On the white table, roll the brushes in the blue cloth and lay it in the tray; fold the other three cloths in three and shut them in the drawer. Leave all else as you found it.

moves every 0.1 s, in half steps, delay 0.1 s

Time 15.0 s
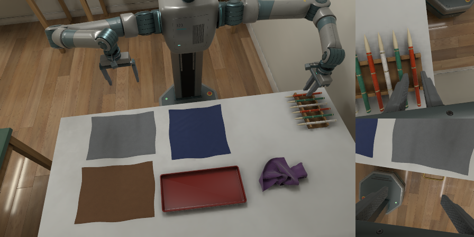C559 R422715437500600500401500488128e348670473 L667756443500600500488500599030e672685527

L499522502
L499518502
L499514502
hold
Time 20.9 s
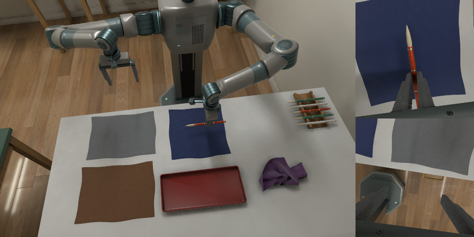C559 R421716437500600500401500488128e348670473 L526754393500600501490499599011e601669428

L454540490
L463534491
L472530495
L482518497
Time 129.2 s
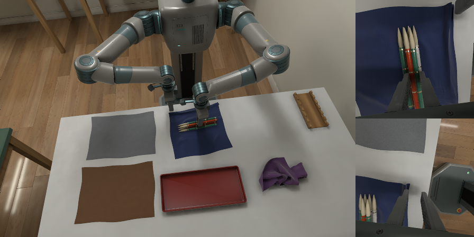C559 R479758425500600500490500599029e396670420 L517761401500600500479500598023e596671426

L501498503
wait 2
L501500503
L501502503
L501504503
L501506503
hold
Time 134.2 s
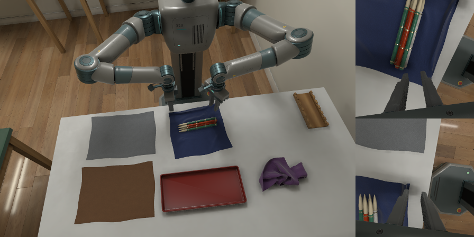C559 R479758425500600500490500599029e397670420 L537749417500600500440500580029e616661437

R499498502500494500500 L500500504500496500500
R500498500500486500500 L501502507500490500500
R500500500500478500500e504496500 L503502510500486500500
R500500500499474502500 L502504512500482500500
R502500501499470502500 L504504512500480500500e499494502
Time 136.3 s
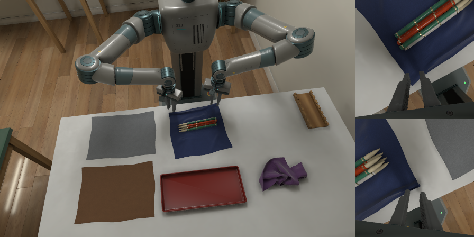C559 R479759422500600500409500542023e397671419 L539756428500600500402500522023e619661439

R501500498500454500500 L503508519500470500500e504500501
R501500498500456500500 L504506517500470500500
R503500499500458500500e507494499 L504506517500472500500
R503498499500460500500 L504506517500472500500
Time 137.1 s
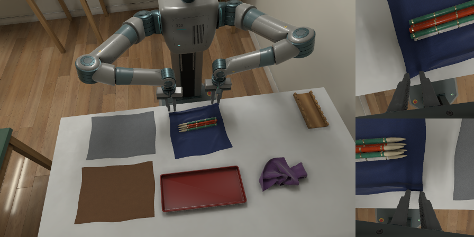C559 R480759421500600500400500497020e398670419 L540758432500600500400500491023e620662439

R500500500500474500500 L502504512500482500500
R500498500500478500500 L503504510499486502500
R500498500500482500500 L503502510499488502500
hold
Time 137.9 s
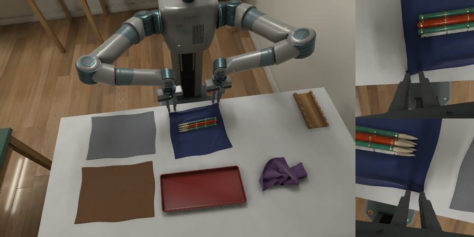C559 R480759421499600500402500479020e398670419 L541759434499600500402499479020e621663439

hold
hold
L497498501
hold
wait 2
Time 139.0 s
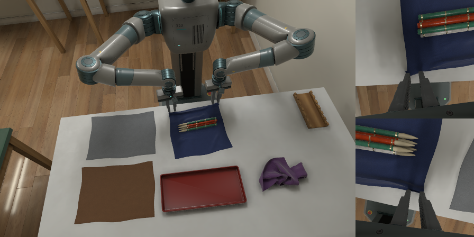C559 R479760421499600500402499479020e398671419 L541761434499600500402499479020e620664439

R496524500 L499524502
R496524500 L500522500
R497520501 L500520500
R497516501 L500516500
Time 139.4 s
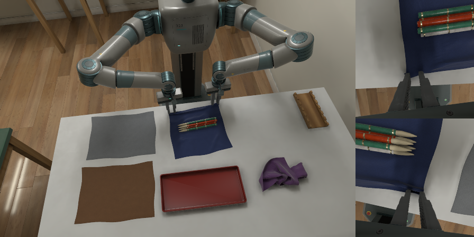C559 R479764421499600500402499479021e398674418 L541764434499600500402500479020e620666438

hold
R499506502
L501504503
hold
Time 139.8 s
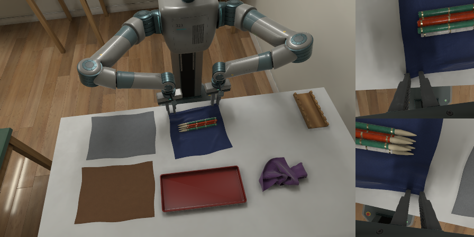C559 R479765421499600500402499479020e398675418 L541765434499600500402499479020e620667438

hold
R501502503500500500496 L499504502501500498496
R503502503500500500490 L497504501501500498490
hold
R505502504501500498497 L497502501500500500497
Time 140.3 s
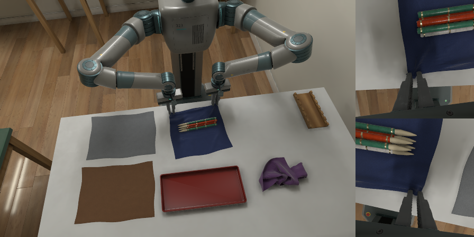C559 R479765421499600500402499479011e398675418 L540765434500600500402500479011e619667437

L497504501
R506502502500500500497 L495504502500500500497
R506502502
R505502504500500500505 L495504502500500500506
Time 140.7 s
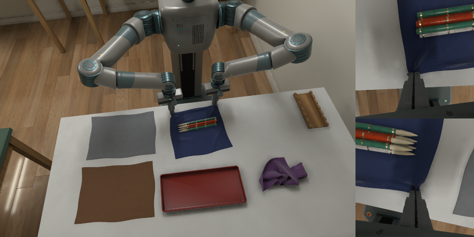C559 R480765421500600499402500479002e398675418 L540765434500600500402500479002e618667437

R503502503
hold
R501502503 L499504502502500501497
R501502503502498501495
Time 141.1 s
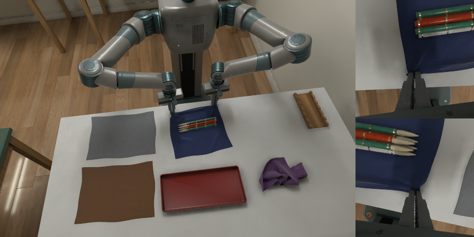C559 R480765421500600499402500479003e398675418 L539765434500600500402500479004e618667437

hold
hold
hold
hold
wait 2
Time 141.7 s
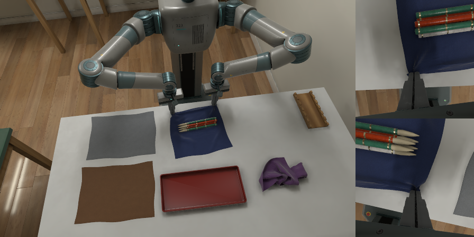C559 R480765421499600500402499479001e399675418 L539765434500600500402500479002e618667437

hold
R502494501 L502496501e497492501
R501488498 L503488499
R500478494 L504480495
R501470492 L503472493
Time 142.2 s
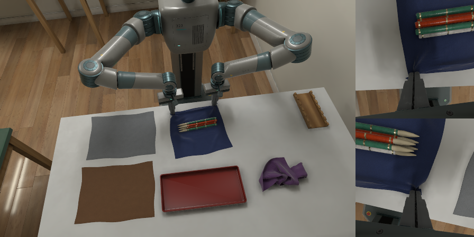C559 R480764420500600500402500478001e399674418 L540764433500600500402500479002e618666437

R503466488e497476503 L504466489
R504464484503500499500e499476504 L506464485502500501500
R504464478506500500500 L506464481506500500500
R505464476510502502500 L508462475510500502500
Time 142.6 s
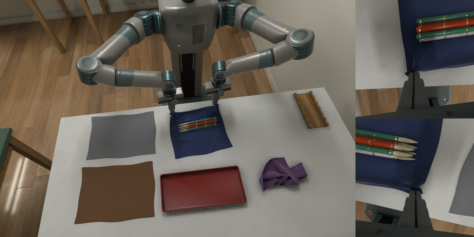C559 R480759418500600501402500479001e398671419 L540759431499600501402500479002e620662439

R505464472512500503500 L507464473513500501500
R507464471513500501500 L507466471513500501500
R506466468513500501500 L508468469513500501500
R507470466513500501500 L509470467513500501500
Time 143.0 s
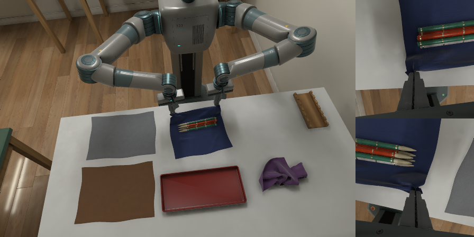C559 R481753413499600508402501479001e400668418 L542754426499600508402501479002e621661440

R508472464513500501500 L509472463513500501500
R509476461514500503500 L509476461514500502500
R510480459514500503500 L509480461514500502500
R510486459514500502500 L510484459514500502500
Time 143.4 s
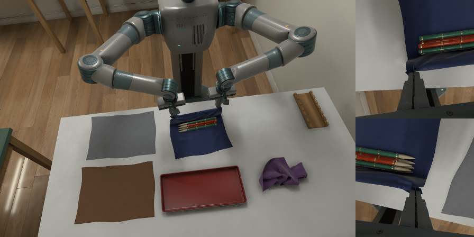C559 R483749406498599516402501479001e403668417 L543750419498599516402502479002e620661439

R510490459514500502500e535508484 L510492459514500502500
R509496461514500502500e537512483 L510496459516500502500
R508500460516500502500e544510481 L510502459516500502500
R509506461516500502500e544516481 L509506461516500502500
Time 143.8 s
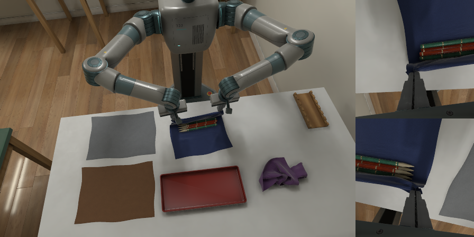C559 R484749400497597525402502479001e408669414 L545749412497597525402502479002e618664437

R509508461516500502500e544524481 L509508463514500502500
R509510463514500502500e544526481 L508510464514500502500
R507514466514500502500 L507514466514500502500
R506516468512500503500 L506516468514500502500
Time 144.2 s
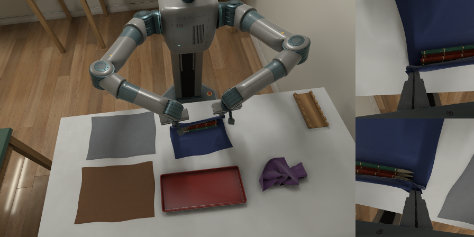C559 R485750393496594534402503479001e415673412 L546751406496594534402503479002e615668434

R507520473512500503500 L507520471513500501500
R506522474510500502500 L507524473510500502500
R504524478510500502500 L506524479508500501500
R503526482 L505526483506500500500
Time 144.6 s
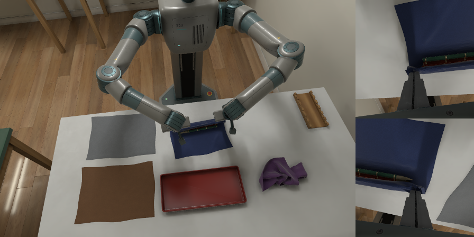C559 R486754388495591540402504480001e421677410 L547754401495591540402503479002e611673432

R503524486 L503524486
R502524490 L502524490
R503522493500500500500 L502522494
R502522494 L502520494e486512492
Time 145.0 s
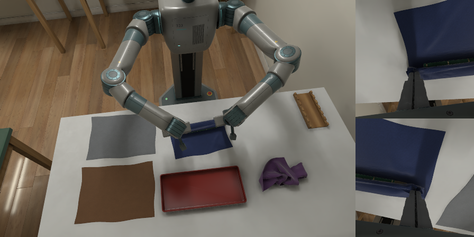C559 R487758386495591542402504480001e424680409 L547758399495591542402504479002e609677430

R501518496 L501518496
R501514498 L501514496
R500508500 L501508498
hold
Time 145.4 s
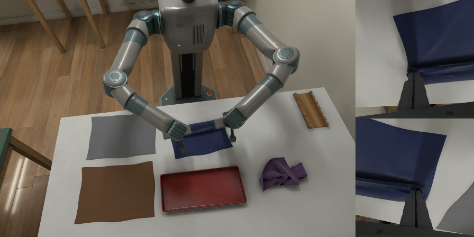C559 R487761385495591542402504480001e424682408 L548761398495591542402504480002e608678430

hold
hold
hold
hold
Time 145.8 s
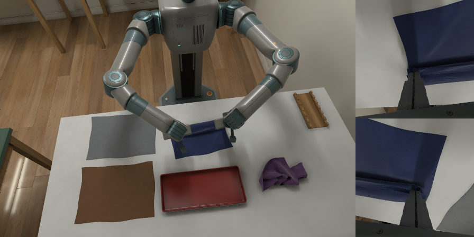C559 R487761385495591542402504480001e424682408 L548761398495591542402504479002e608678430

R496498500500500500510 L503498503500500500510
R493498501500500500514 L507498505500500500515
R491498501 L509498506
R491496501500500500504 L509496504500500500504
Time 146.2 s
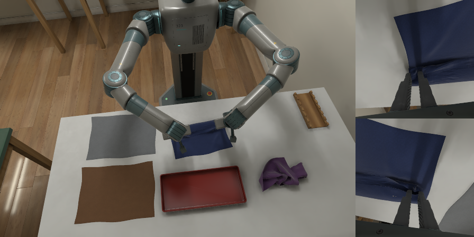C559 R486761385495591542402504480015e424682409 L548761398495591542402504479017e609678430

R494490498 L508490501
R498482495498500499503 L505482498
R501472492496500499500 L503472493496500500500
R503464488494500500500 L503464488494500500504
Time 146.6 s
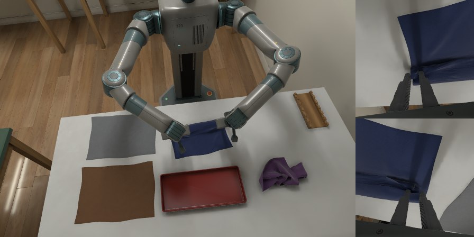C559 R486759384495591541402504479022e423681409 L549759398495591541402504479021e610677431

R504464484492500499500 L505464483492500499500
R506468479492500499500e513478499 L504470480492500499500
R507480471490500498500 L505480472490500498500
R511490461486500498503 L507488462486500498500
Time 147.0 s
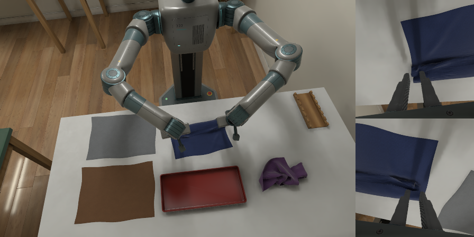C559 R487754381496593537402504479022e424677409 L550755395495593537402503479025e610673431

R513496451481500499500 L508496449482500497500
R517498442477500497500 L509498439477500497500e485492494
R521498433475500497500 L509498430475500497500e483490495
R522498429474500496500 L510498426473500498500e483492493
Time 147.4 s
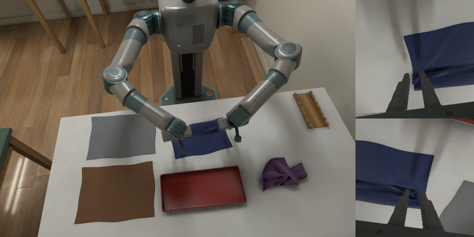C559 R489754372497596527402503479025e427676408 L551754385496596527402502479025e608672431

R521500433475500497500 L511500431475500497500e483498493
R518502438477500497500 L511502435477500497500e487502495
R515508446481500499500 L510508444482500497500e482510491
R512516453484500498500 L509516452484500498500e484510491
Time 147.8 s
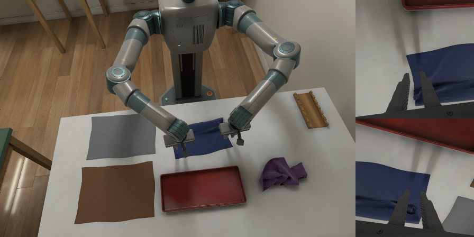C559 R492755361498599515402501479025e430675408 L553755374498599515402501479025e606671430

R509522461487500499500 L507522462487500499500e488516493
R506524470490500498500 L507524471490500498500
R504518480 L506518481
hold
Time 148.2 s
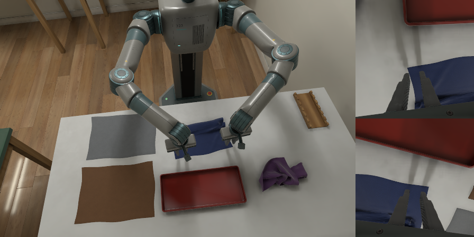C559 R493758355499600510402501479025e433677407 L554759369499600510402501479025e605673429

hold
hold
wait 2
R496504500497500501500 L500504500496500500500
R493510497494500500497 L501510498
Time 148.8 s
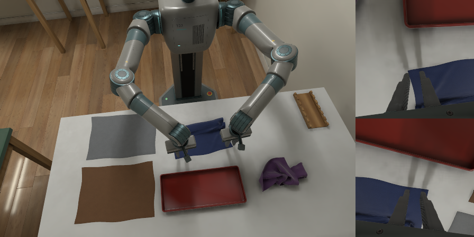C559 R494759355499600509402501479025e433678407 L554759368499600509402501479025e605673429

R490516494492500499500 L503518497492500499500
R486520492492500499500 L503522497492500499497
R484524491492500499500 L504524495490500498500
R485524490490500498500 L503522493489500500500
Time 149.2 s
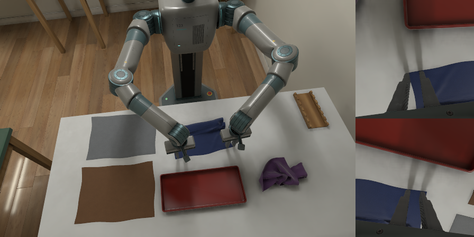C559 R492762353499600505402500479022e430679408 L555762367500600505402501479022e606674430

R487522490 L502520494
R490516492492500499500 L501516496494500500500
R493510497 L503510499
hold
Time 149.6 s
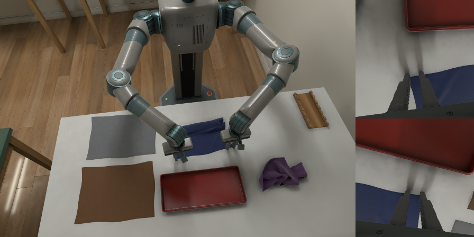C559 R490765352500600501402500479022e428680408 L555765366500600501402500479021e607676430

R497502501498500499497
R497502501500500500508
hold
hold
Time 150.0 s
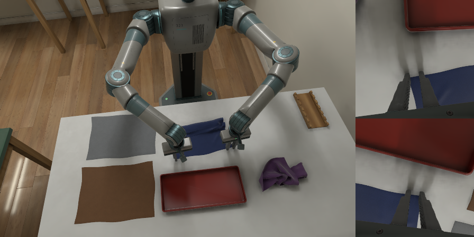C559 R490765352500600500402500479020e427680408 L555765366500600500402500479022e607676430

hold
hold
R501502503500500500496 L499502502498500499495
R503502503500500500490 L497502501498500499490
L496502500
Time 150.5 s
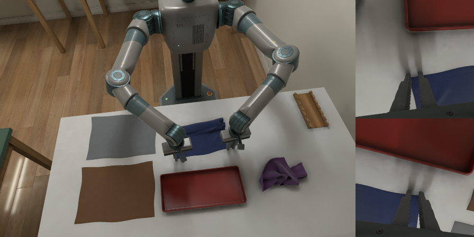C559 R490765352500600500402500479011e428680408 L555765366500600500402500479012e607676430

R505502504499500502497 L496502500500500500497
L496502500
R503502503500500500497 L496502500500500500497
R503502503
